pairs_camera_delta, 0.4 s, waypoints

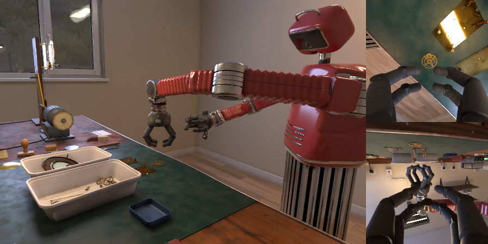R 36 16 1113, -60 14 -79, 80 14 -58, 31, tips 18 -23 147, 18 23 146, -18 14 144, -18 -12 144. L -95 97 1018, -1 96 29, -100 0 -2, 22, tips 18 19 131, 18 -19 130, -18 -19 130, -18 19 131. Camera 375, 2 -98 -20

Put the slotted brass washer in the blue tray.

R: position x=+0 y=+0 z=+0 grip=-1 thumb thumb_x=+0 thumb_y=+0 thumb_z=+0 index index_x=+0 index_y=+0 index_z=+0 middle middle_x=+0 middle_y=-12 middle_z=-6 ring ring_x=+0 ring_y=+12 ring_z=-5 | L: position x=-4 y=+75 z=+16 rotation rx=+0.3 ry=+5.6 rz=+2.4 grip=+1 thumb thumb_x=+0 thumb_y=-1 thumb_z=+0 index index_x=+0 index_y=+0 index_z=+0 middle middle_x=+0 middle_y=+0 middle_z=+0 ring ring_x=+0 ring_y=+0 ring_z=+0
